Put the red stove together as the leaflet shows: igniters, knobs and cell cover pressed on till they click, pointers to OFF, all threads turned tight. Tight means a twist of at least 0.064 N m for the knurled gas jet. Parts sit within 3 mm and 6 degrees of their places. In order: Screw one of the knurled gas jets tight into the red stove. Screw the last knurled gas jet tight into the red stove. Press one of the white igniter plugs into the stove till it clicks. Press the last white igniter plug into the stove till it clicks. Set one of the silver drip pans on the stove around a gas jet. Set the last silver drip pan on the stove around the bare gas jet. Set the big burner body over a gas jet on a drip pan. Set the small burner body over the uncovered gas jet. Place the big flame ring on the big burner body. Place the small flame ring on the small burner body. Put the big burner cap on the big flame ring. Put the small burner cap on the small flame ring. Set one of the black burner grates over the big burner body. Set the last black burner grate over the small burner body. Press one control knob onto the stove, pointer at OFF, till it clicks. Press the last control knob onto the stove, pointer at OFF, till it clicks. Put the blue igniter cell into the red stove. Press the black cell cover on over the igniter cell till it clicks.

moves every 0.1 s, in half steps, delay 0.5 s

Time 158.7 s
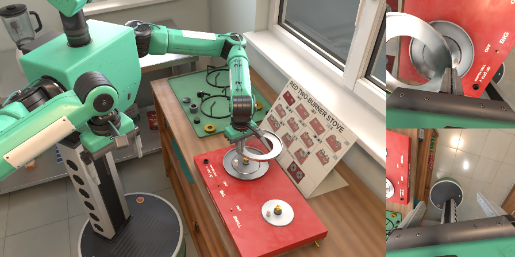C540 R449645388501600501427501432110e371618345 L534728477500600500410500456001e535664570

L508490400499518497500
L507494402498518499500e478490395
L506508410498516499500
L505522426499514497500
L503534460
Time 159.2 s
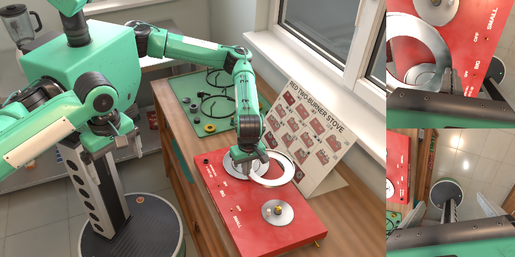C540 R449645388501600501427501432110e371618345 L537726447500600500404500473001e536664541

L502536490
L502524505
hold
L500498504500500500500
hold
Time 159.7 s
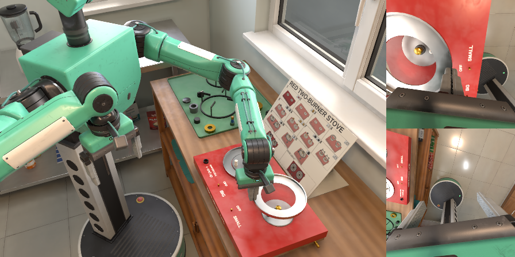C540 R449645388501600501427501432110e371617345 L538728421500600500401500489001e529663514

hold
hold
hold
L499496506
L499496506
